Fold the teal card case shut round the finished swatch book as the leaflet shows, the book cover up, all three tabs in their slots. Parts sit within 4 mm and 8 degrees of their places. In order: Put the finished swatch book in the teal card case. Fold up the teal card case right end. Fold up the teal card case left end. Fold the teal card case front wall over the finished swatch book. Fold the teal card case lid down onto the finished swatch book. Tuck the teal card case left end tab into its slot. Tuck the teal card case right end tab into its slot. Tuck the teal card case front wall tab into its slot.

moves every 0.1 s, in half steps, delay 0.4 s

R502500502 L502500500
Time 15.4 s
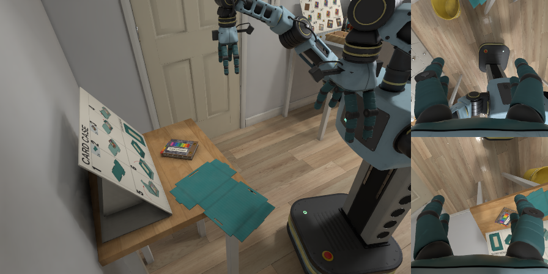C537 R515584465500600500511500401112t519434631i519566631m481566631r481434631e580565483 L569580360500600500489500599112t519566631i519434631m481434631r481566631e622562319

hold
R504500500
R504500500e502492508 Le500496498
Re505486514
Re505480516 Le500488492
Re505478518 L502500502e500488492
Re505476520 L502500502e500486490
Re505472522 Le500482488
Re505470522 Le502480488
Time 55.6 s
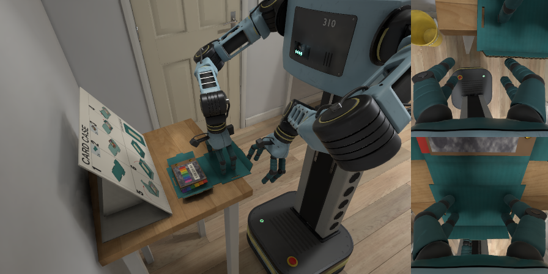C537 R502639397510599505461499592080t518451631i519548631m481549631r481453631e498580470 L535646389457590499462483591083t518550631i519451631m481451631r481549631e553562322

R486516495513500471500 L500520498504500504500t500507500i500492500m500492500r500508500
R494522498507500484500 L498522498504500502500t500505500i500494500
R500518502 L498518498
R502516504 L498510500502500500500
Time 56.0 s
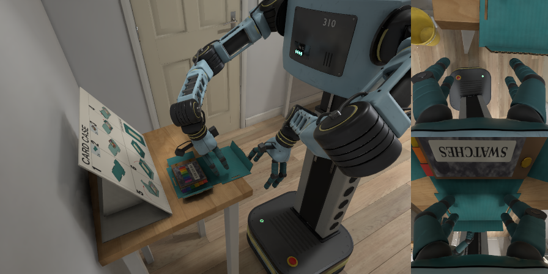C537 R496638394534593515461499592080t518452631i519548631m481548631r481452631e498578460 L535649389456590501462481590100t518559631i519442631m481442631r481558631e554564322

hold
hold
Rt501499501i500499501
hold
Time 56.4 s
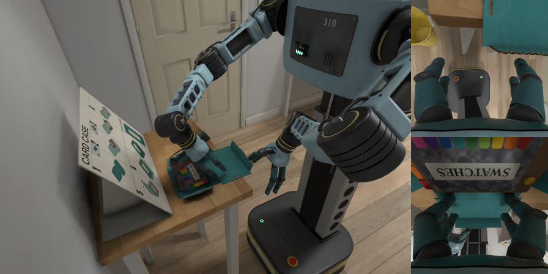C537 R495640394546586520461500592080t518453631i519549631m481548631r481452631e500577451 L535653389455589503462478590112t518566631i519434631m481434631r481566631e556566321

Rt502499501i500498501
hold
L498500500
R502516502 L496500500
Rt502499500
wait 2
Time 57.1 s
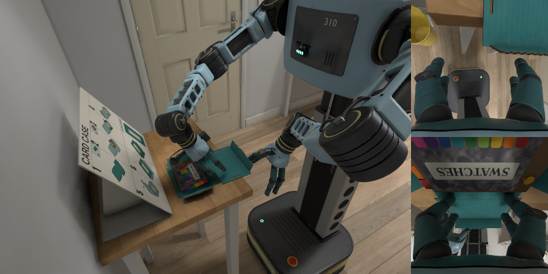C537 R495640394546587519461500592080t518452631i519548631m481548631r481452631e499577451 L535653389455589503462478590112t518566631i519434631m481434631r481566631e556567321

L490498494e496490498
Ri500497501 L482496489e496484496
Rt502499500 L482488489
L488478494
L494472498
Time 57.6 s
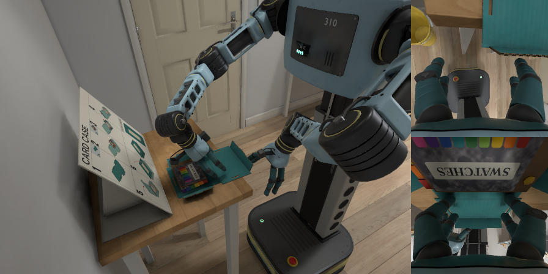C537 R495640394546587520461500592080t518453631i519549631m481548631r481452631e500577451 L534653389455589503462478590112t518566631i519434631m481434631r481566631e556567321

L498470498
Rt503498500 L496466498
L494462496
Ri500496501 L492460496
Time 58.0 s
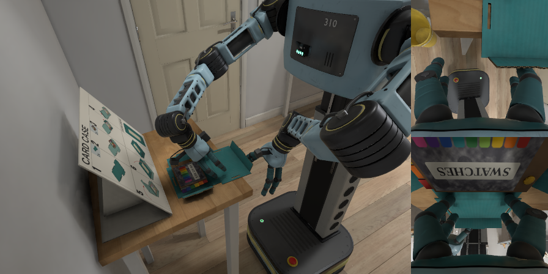C537 R495640394546587520460500592080t518453631i519549631m481548631r481452631e499578451 L532651388455589503462478590112t518566631i519434631m481434631r481566631e555563320

L490464496
L490468496t501500499
L490476496
Lt501501499
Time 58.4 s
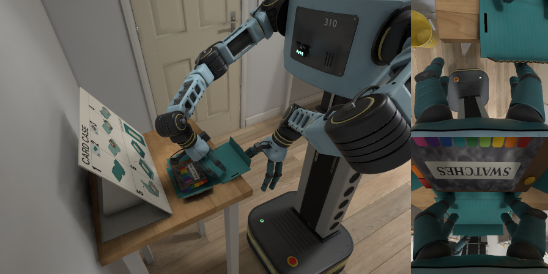C537 R495640394546587520460500592080t519452631i519549631m481548631r481452631e499577451 L531644387455589503462478590112t518566631i519434631m481434631r481566631e556560318

L498504500t501501500e496498504
Rt502498501 L504524502e496514508
R500514502 L510540504e496526510
R502506502 L512548504e498534512
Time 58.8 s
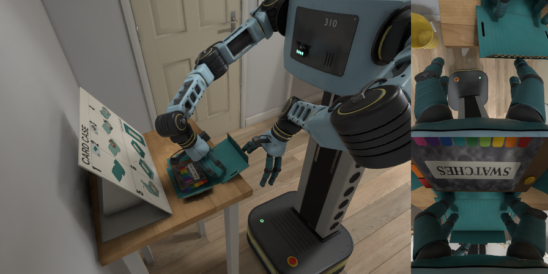C537 R495639394546587520460500592080t519452631i519548631m481548631r481452631e499577451 L530639387455589503462478590112t518565631i519434631m481434631r481566631e556556317

R498494500502502502500t501498500i500496501 L510548504
R484470493496502512500r500501500 L506534504t502501500
R463448485491502524500t499504500i500493500m500493500r500508500
R435452474487502533500t499510500i500487499m500485500r500515500 Lt500499500
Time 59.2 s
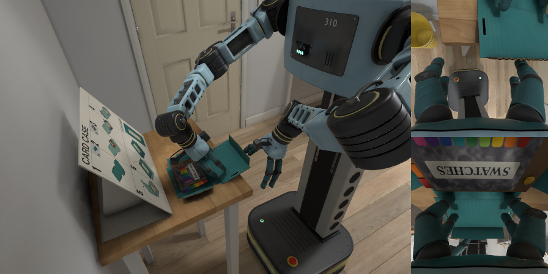C537 R495639394546587519460501592080t519452632i519548631m481548631r481452631e499577451 L531643387454589503463478590112t518566631i519434631m481434631r481566631e555557318

R415476465487502534500t499501500i500504500m500501500r500499500 Lt499499500
R404504460485500535500i500507500
R410522461485500533500
R439528474489500524500i500505499
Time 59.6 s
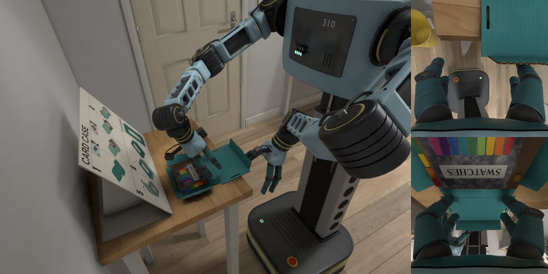C537 R490634392538591516461500592073t519453632i519543632m481545632r481456631e498575453 L531649387455589503462478590112t520567631i519434631m481434631r481566631e555562320

R472528489
R494518498
hold
Rt500499500
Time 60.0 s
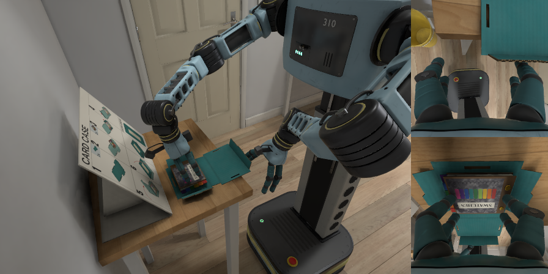C537 R473635385520598508461500592077t519453632i519546632m481547632r481454631e497570448 L532649388455589503462478590112t519566631i519434631m481434631r481566631e555562320

hold
hold
Ri500499501 L496502496
Rt501499500 L494502494
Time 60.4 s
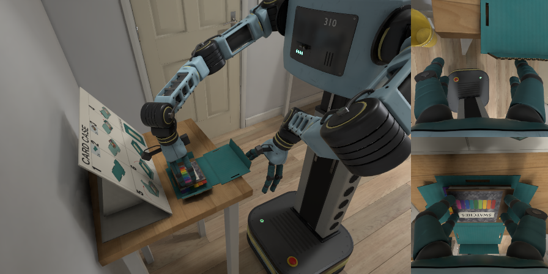C537 R471636384516599506461500592079t518453631i519548631m481548632r481453631e497570447 L532649388455589503462478590112t519566631i519434631m481434631r481566631e555562320

L494494494
L494482496
L494468496
L494462498
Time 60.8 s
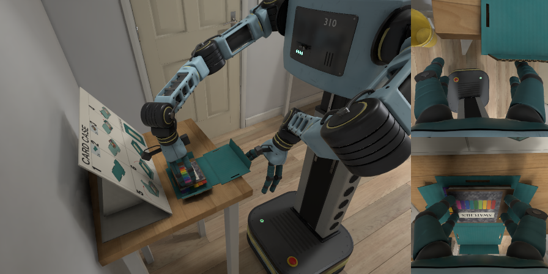C537 R471637384515599506462500592080t518453631i519548631m481548632r481453631e497570447 L532649387455589503462478590112t519566631i519434631m481434631r481566631e555562320

L490456496
L488452494e500460490
L482446493500500502500
Ri500498501 L478446491
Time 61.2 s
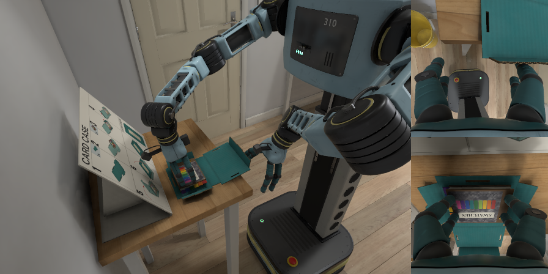C537 R471637384515599506461500592080t518452631i519548631m481548632r481453631e497570447 L530645387455589503462478590112t519566631i519434631m481434631r481566631e556560318

L472444489
L466442487500500502500
L459442484498498504500
Ri500498500 L453444482496498506500
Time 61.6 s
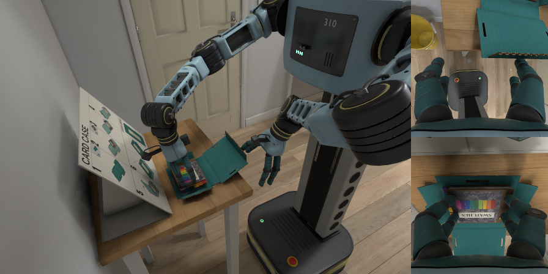C537 R471637384515599506461500592080t518452631i519548631m481548632r481453631e497570447 L528636385454589503462477590112t519566631i519434631m481434631r481566631e556553316

L445448478496498508500e510456492
Rt501499500 L441454476496498508500
L435460474498498508500
L433466472498498508500
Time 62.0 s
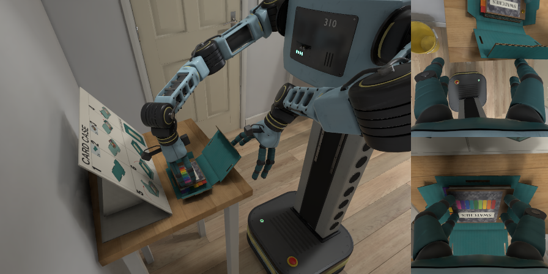C537 R471636384515599506461500592080t519452631i519548631m481548632r481453631e497570447 L522626383453588503463477590112t518566631i519434631m481434631r481566631e558546314

L431474471498498506500t500500501
L433482470496498506500
L439490474498498504500e498488502
Ri500498501 L445496478
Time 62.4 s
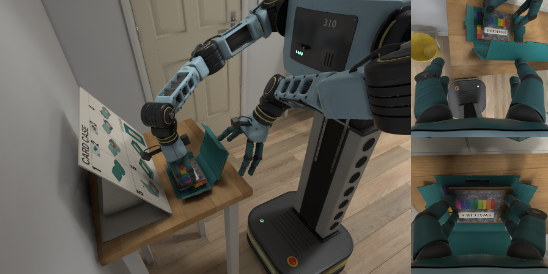C537 R471637384515599506461500592080t519452631i519548631m481548632r481453631e497570447 L511618379449586501463477590112t518566631i519434631m481434631r481566631e560539312

L459500484
L472502489t501499500
L486500493
hold
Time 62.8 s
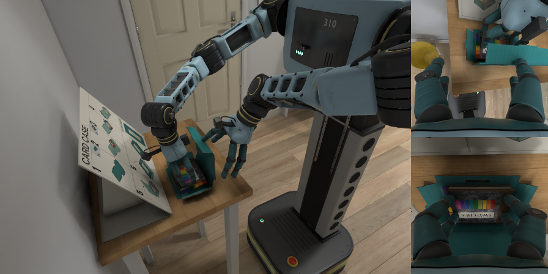C537 R471637384515599506461500592080t519452631i519548631m481548632r481453631e497570447 L499615374446584499463477590112t518567631i519434631m481434631r481566631e560536312

L498500498t500498500
hold
hold
hold
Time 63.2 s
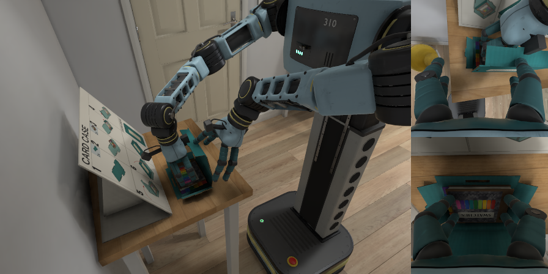C537 R471637384515599506461500592080t519452631i519548631m481548632r481453631e497570447 L495615372446584499463477590112t519567631i519434631m481434631r481566631e560536313

hold
Rt499500500 L502502500
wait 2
L500502500
hold
Rt501500501 Lt499498501
hold
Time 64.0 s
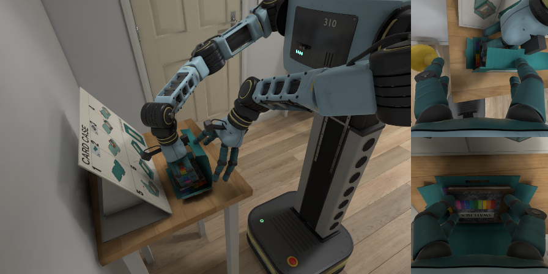C537 R471637384515599507462500592080t518452631i519548631m481548632r481453631e497570447 L495615372446584499463477590112t519566631i519434631m481434631r481566631e560536313

hold
R502512504 L496506500498500498500
L492512500
R502508504t500500499 L492512500
